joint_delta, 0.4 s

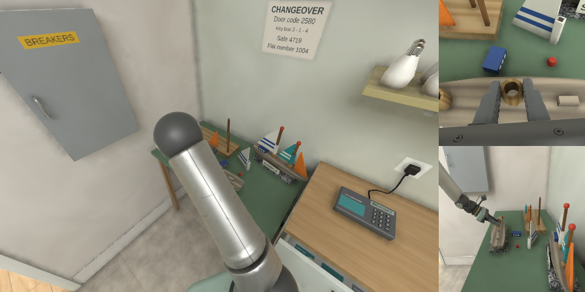R joints -27 43 -22 119 79 -28 158, 585 -65 932, 50 -57 -66, -75 -66 0, 26. Torso joints 588. Head -19 41. Camera 12 123 1607, 71 -24 -66, -32 -95 0

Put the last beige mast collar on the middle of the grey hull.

R510537513490461491555474 E500500
